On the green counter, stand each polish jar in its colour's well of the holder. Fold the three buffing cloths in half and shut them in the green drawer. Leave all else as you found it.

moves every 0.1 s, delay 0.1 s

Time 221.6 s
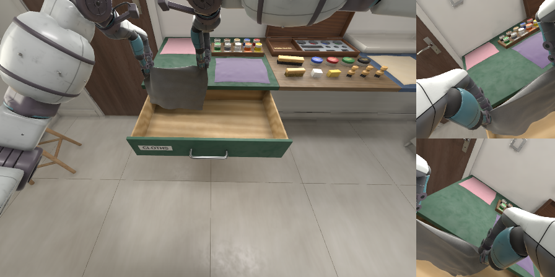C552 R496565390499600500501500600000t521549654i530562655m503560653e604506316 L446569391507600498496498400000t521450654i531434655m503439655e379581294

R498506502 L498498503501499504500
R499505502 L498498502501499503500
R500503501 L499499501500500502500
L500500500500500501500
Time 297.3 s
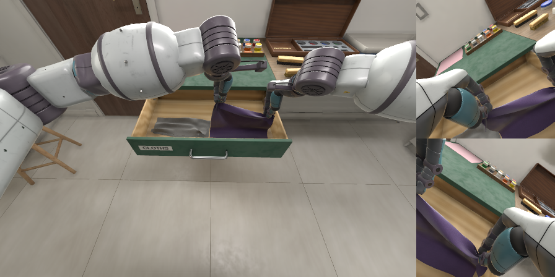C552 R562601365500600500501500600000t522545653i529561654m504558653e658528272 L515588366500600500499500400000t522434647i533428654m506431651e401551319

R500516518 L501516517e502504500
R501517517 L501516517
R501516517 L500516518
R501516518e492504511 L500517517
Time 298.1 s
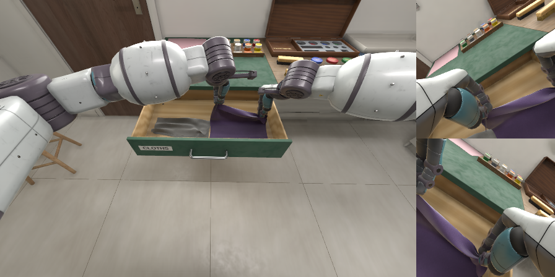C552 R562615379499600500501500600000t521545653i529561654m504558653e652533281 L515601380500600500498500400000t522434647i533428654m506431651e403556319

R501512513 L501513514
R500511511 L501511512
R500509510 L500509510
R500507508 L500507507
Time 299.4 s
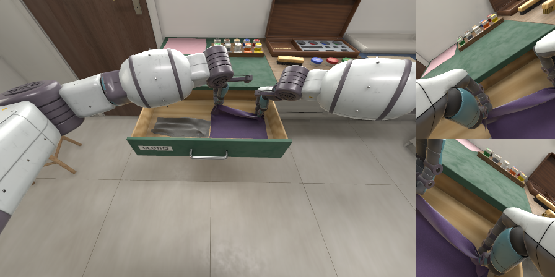C552 R563621386499600500501500600000t521545653i529561654m504558653e648536286 L515608387500600500498500400000t522434647i533428654m506431651e406560319

R500501495 L499503486
R500501493 L500505483
R500500493 L500507481499500500500
R499502492499500499500 L500509480
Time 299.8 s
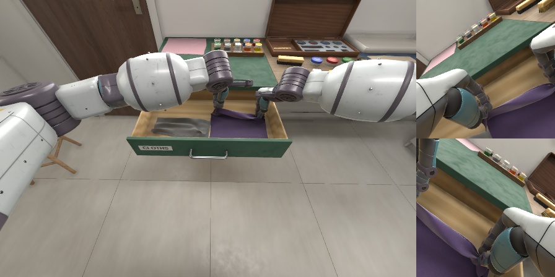C552 R563621384499600500501500600000t521545653i529561654m504558653e649536285 L515609382500600501499501400000t522434647i533428654m506431651e404560318

R499502493 L499511481
R499503493 L499512482e495505496
R500504493 L499514482
R500505494 L500514483499500500500
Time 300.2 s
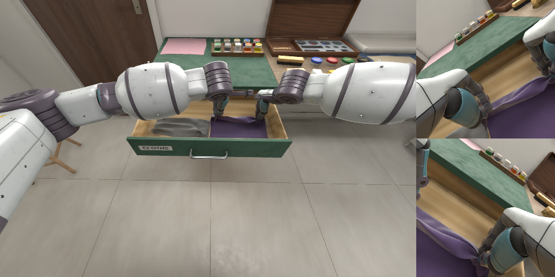C552 R562622381500600500501500600000t521545653i529561654m504558653e650537284 L515613374500600500498500400000t522434647i533428654m506431651e402563316

R500506495 L500516483
R500507497 L500517486
R500507498499500500500 L500518488
R500507499 L500518492e498507497
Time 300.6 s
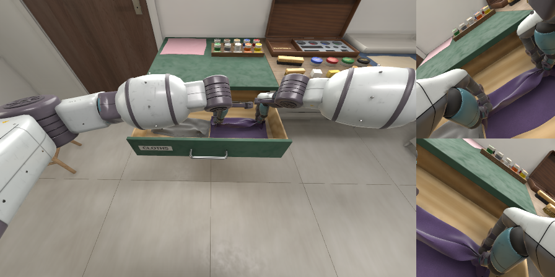C552 R562625379500600500501500600000t521545653i529561654m504558653e650538283 L515620368500600499498499400000t522434647i533428654m506431651e401567315

R499506500 L500515495
R500505500 L499512497
R500503500 L500509498
hold
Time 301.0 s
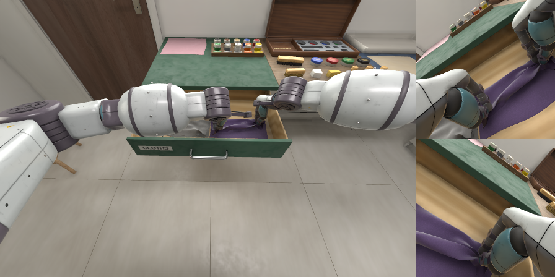C552 R562627379500600499501501600000t521545653i529561654m504558653e650539284 L515626365500600499498499400000t522434647i533428654m506431651e400570314

L500502500
hold
hold
R500501500
R500503500
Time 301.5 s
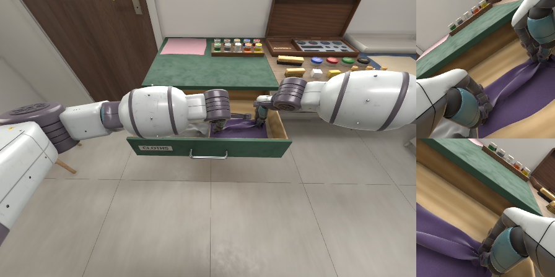C552 R562627379500600499501501600000t521545653i529561654m504558653e650539284 L515627365500600499498499400000t522434647i533428654m506431651e400571313

R500505500
R500505500
R500504500
hold
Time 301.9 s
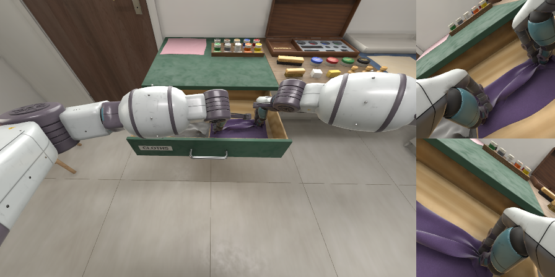C552 R562629379500600499501501600000t521545653i529561654m504558653e650540284 L515627365500600499498499400000t522434647i533428654m506431651e400571313

hold
R501501500
R501501498t504534486i499477489m502493495
R500500494t502520493i500492496m501502498
R500500491t500503499i500510501m501512500
R500500490t500496500i500511500m501515501
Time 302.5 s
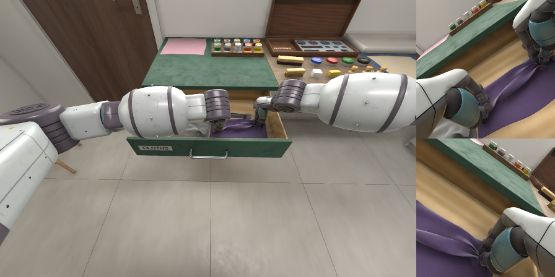C552 R562629378500600499501501600000t522545653i530562655m504559653e650540283 L515627365500600499498499400000t522434647i533428654m506431651e400571313

R500500493t500501501i500505499m501507502
R499499496t500497501i500505499m501505501
R499500498t500497501i500504500m501503501
R500500498t500493500i500507500m500507500
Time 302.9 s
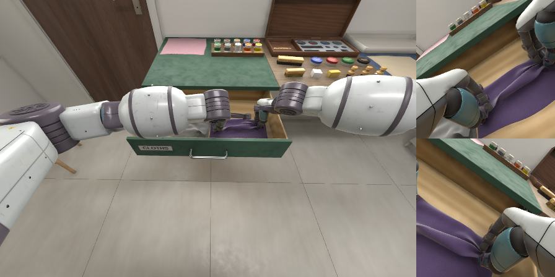C552 R562628375500600499502501600005t522546653i530570654m506571655e651540282 L515627365500600499498499400000t522434647i533428654m506431651e400571313

R500500498t500497500i500502501m500502500
R500500497t500495500i500504501m500504500
Rt500498500i500502500m500501500
R500500498t500494500i500505500m500505500
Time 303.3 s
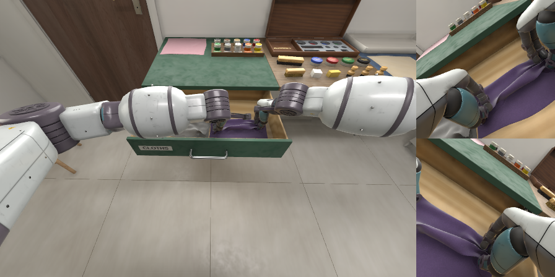C552 R562628374500600499501501600015t521541653i530576655m506576655e651540281 L515627365500600499498499400000t522434647i533428654m506431651e400571313

R500500498t500498500i500502500m500502500
R500500497t500495500i500504500m500504500
Rt500498500i500502500m500502500
R500500498t500495500i500505500m500505500
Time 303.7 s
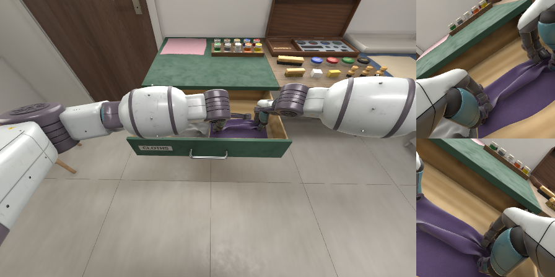C552 R562628373500600499501501600023t521536653i530580655m506580655e652540281 L515627365500600499498499400000t522434647i533428654m506431651e400571313

R500500498t500498500i500502500m500502500
R500500497t500495500i500504500m500505500
R500500497t500498500i500502500m500502500
Rt500495500i500505500m500505500
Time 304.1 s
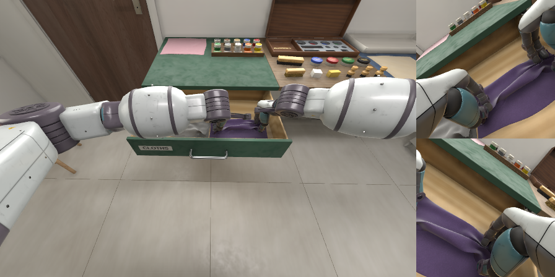C552 R562628372500600499501501600031t521532653i530584655m506584655e652540280 L515627365500600499498499400000t522434647i533428654m506431651e400571313

R500500498t500498500i500502500m500501500
R500500498t500495500i500504500m500504500
R500500497t500498500i500501500m500502500
R500500498t501495500i500505500m500505500
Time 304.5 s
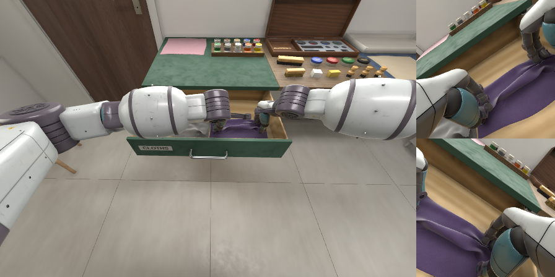C552 R562628371500600499501501600039t521528653i530588655m506587655e653540280 L515627365500600499498499400000t522434647i533428654m506431651e400571313

R500500498t501498500i500502500m500502500
R500500498t500495500i500505500m500505500
R500500497t500498500i500501500m500501500
Rt500495500i500505500m500505500
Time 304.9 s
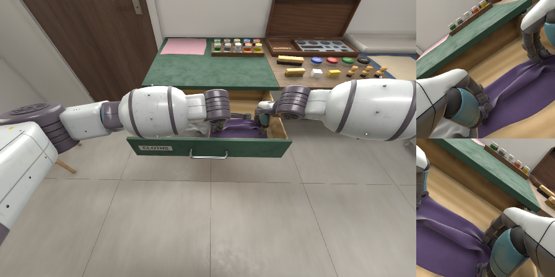C552 R562628370500600499501501600047t521525653i530591655m506592655e653540279 L515627365500600499498499400000t522434647i533428654m506431651e400571313

R500500498
hold
hold
hold
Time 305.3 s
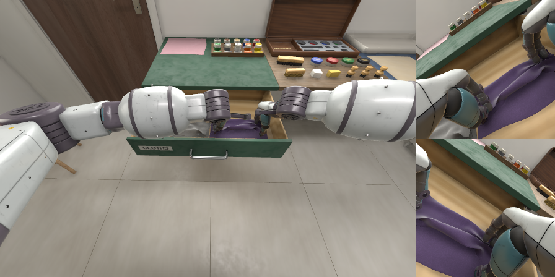C552 R562628369500600499501501600056t521520653i530596655m506596655e653540279 L515627365500600499498499400000t522434647i533428654m506431651e400571313

R500498501 L500499500
R500495501t500503500i500498500m500498500 L500497500
R501491502t500502500i500499500m500499500 L499494499
R501489502t501509499i500494499m500497499 L499492497
R502490506t500501500i500498500m500498500 L499493495
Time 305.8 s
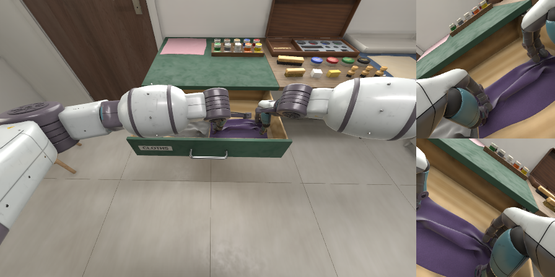C552 R562626370500600499502501600053t521522653i530595655m506595655e653540279 L514626365500600499498499400000t522434647i533428654m506431651e400570313

R503493509t500503500i500496500m500495500 L499495493
R505498511t499502500i500496500 L499499491
R504503510i500495500m500495500 L499501491
R503508507t500503500i500496500m500496500 L499504492
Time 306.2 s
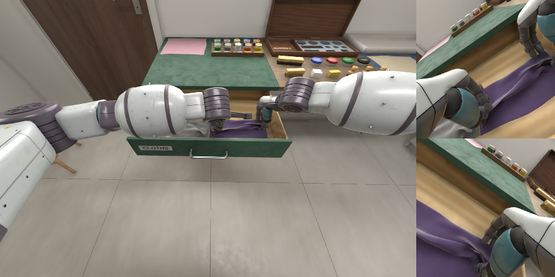C552 R564624373500600499501501600044t521526653i530590655m506591655e653538279 L514624361500600499498499400000t522434647i533428654m506431651e399570313

R501511504t500503500i500497500m500498500 L500506495e499500499
R501510501t502518496i500488497m500494498 L500506497
R500507500t500500501i500499500m500499500 L500504499
Rt500505499i500496499m500497499 L500503500
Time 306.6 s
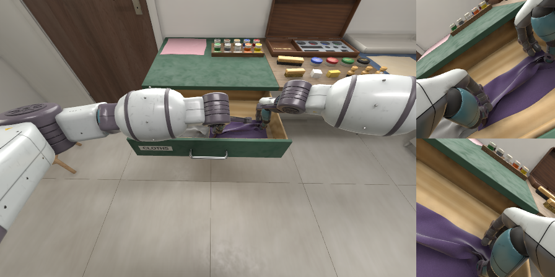C552 R564627375500600499501501600027t522536651i530581653m506585653e652540280 L514626360500600499498499400000t522434647i533428654m506431651e399571313

Rt499492502i500506501m500503501
Ri500504501m500502501
hold
hold
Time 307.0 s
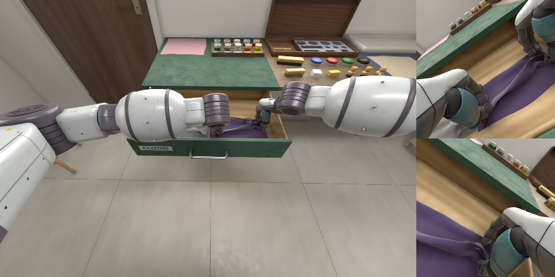C552 R564628375500600499501501600035t521531653i530586654m506587654e652540280 L514627360500600499498499400000t522434647i533428654m506431651e399571312

hold
R500501500t500499500
R500502500
R500503500
Ri500501500
hold
